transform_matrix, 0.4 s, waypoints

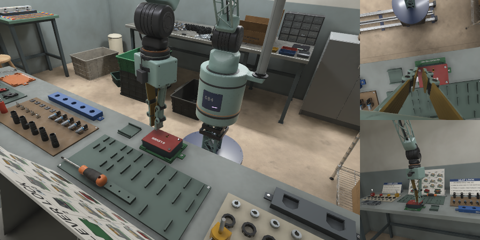R 717 21 933, 0 0 -100, 28 96 0, 17. Base. Camera 1242 420 1386, -72 -41 -56, -52 85 5
matrix: -0.961 0.278 0.002 0.717 0.278 0.961 0.001 0.021 -0.002 0.002 -1.000 0.933; gripper: 0.017
base: 0.000 0.000 0.000

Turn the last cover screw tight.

matrix: -0.981 0.192 0.001 0.715 0.192 0.981 0.001 0.020 0.000 0.001 -1.000 0.924
